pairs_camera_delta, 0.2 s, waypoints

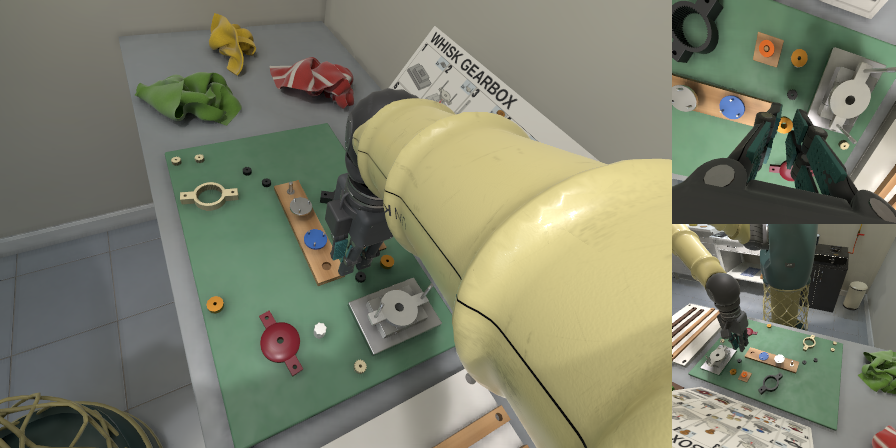R 24 48 520, -12 59 80, 41 77 -50, 17. Base. Camera 1361, 12 -59 -80

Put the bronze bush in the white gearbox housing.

position x=+36 y=+7 z=-30 rotation rx=-0.1 ry=+0.1 rz=+0.0 grip=-5
